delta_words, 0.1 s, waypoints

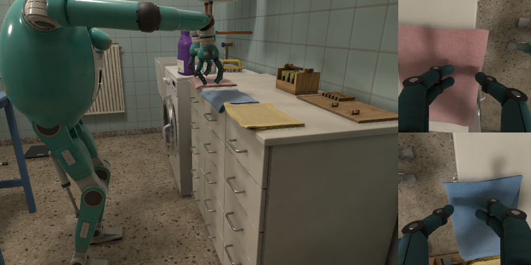R 48 211 1254, 10 99 1, 98 -10 20, 35, tips 0 -27 146, 12 25 147, -12 25 147. L 6 211 1480, 8 100 2, -98 8 -20, 34, tips 0 26 145, 12 -25 147, -12 -25 146. Base. Camera 1133, 0 34 94, 100 1 0

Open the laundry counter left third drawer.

R right 1 down 1 tipaway 0t500500500i500500500m500500500 L right 1 down 1 tipaway 0 open 1t500500500i500500500m500499500 B477475500
